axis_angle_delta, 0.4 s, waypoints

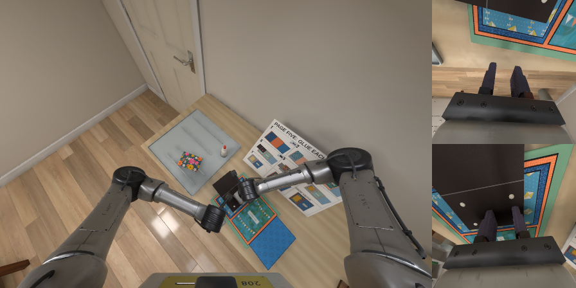R 285 -133 32, -1 -2 -100, 62 -78 1, 32. L 190 9 58, 0 1 -100, -78 -63 -1, 30. Base. Head 0 66. Camera 220 0 802, 41 0 -91, 0 -100 0

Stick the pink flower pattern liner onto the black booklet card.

right position: -1.1 2.2 -0.7; gripper: 3.6
left position: -1.3 2.3 1.1; rotation: 0.59 0.79 -0.17 0.2
